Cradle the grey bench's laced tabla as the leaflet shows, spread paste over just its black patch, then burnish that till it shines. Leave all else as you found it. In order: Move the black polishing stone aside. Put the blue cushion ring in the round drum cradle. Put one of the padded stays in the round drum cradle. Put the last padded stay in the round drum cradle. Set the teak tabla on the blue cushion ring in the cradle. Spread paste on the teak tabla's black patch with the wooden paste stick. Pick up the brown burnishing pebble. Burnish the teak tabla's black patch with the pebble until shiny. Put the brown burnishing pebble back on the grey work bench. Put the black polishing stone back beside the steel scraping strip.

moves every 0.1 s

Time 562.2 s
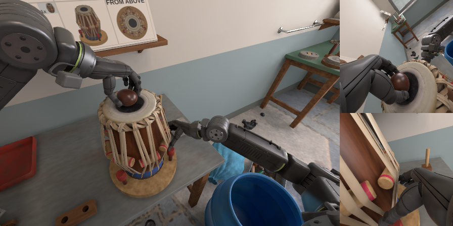C542 R493610336424557469462500593081t513489603i518589604m503590605r490590602l476588586e598597287 L470553323510599510430514430041t514487604i518434606m503433605r490439602l477439592e392555276 E486543

L482502482t500467490i499519495
L515502514
L540503538
L548503546
L535503532
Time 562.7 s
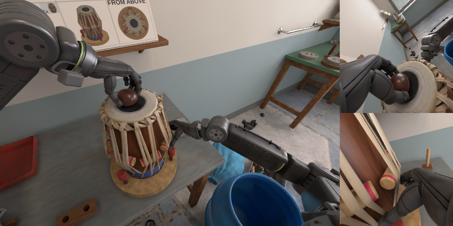C542 R494610336424557469462500593081t513489603i517590604m503590605r490590602l476588586e598598288 L473553326510599509430513430041t514488604i517435605m503434605r490439602l477439592e398554281 E486543

L515503513
L488502487
L468502468
L454503456
L454503455
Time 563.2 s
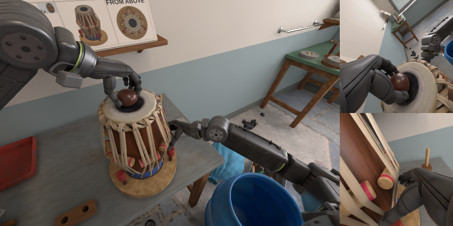C542 R493610336424557469462500593081t513489603i518589604m503590605r490590602l476588586e598597287 L472553325510599510430514430041t513488604i517435605m503433605r490439602l477439592e393555276 E486543

L481503482t499467490i499518496m502512497r501504499
L512502511
L523502522
L518503517
hold
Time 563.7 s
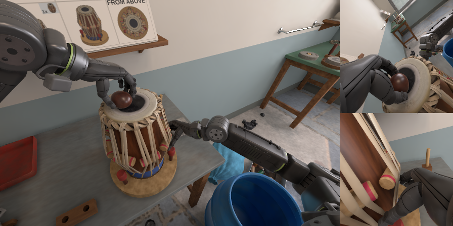C542 R494610336424557469462500593081t513489603i518590604m503590605r490590602l476588586e598598288 L470553323510599509430513430042t512488604i517435605m504433605r490438602l477439592e393554276 E486543

hold
hold
L503502502t503466490i500517497
L518503516
L532503529501501500500
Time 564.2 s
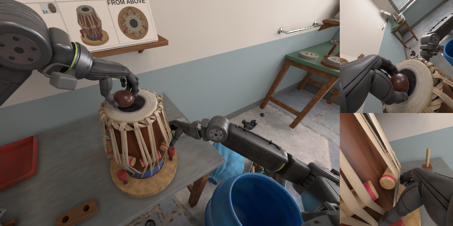C542 R494609336424557469462500593081t513489603i518589604m503590605r490590602l476588586e598598288 L472553325510599509430514430042t512488604i518435605m504433605r490438602l477439592e395554278 E486543

L532503529
L519503516
L493503491
L470503470
L455502456
